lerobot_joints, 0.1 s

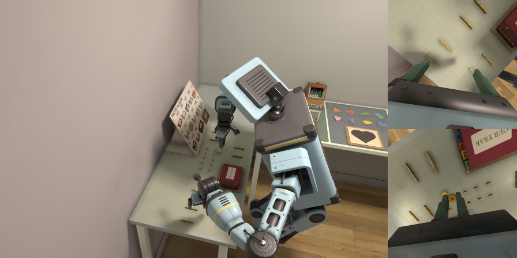R joints 117 49 -94 138 -94 87 -73, 340 -178 101, 0 0 -100, 31 95 0, 18. L joints 94 74 -68 131 -92 73 -12, 407 259 113, 14 -32 -94, -92 -38 -1, 106. Torso joints 400. Base. Camera 332 1130 1222, 10 -78 -61, -99 -13 0
{"right_j1.pos": 116.6, "right_j2.pos": 49.1, "right_j3.pos": -94.0, "right_j4.pos": 138.4, "right_j5.pos": -94.0, "right_j6.pos": 87.5, "right_j7.pos": -72.5, "right_grip.pos": 17, "left_j1.pos": 93.5, "left_j2.pos": 73.6, "left_j3.pos": -68.3, "left_j4.pos": 130.8, "left_j5.pos": -92.0, "left_j6.pos": 73.1, "left_j7.pos": -12.3, "left_grip.pos": 97, "t1.pos": 399.6, "forward.pos": 0.0, "left.pos": 0.0, "turn_left.pos": 0.0}

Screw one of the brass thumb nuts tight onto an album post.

{"right_j1.pos": 116.0, "right_j2.pos": 37.6, "right_j3.pos": -92.6, "right_j4.pos": 135.1, "right_j5.pos": -92.9, "right_j6.pos": 88.2, "right_j7.pos": -66.5, "right_grip.pos": 13, "left_j1.pos": 93.4, "left_j2.pos": 73.6, "left_j3.pos": -68.3, "left_j4.pos": 130.8, "left_j5.pos": -92.0, "left_j6.pos": 72.9, "left_j7.pos": -12.4, "left_grip.pos": 97, "t1.pos": 400.4, "forward.pos": -0.1, "left.pos": 0.0, "turn_left.pos": 0.0}
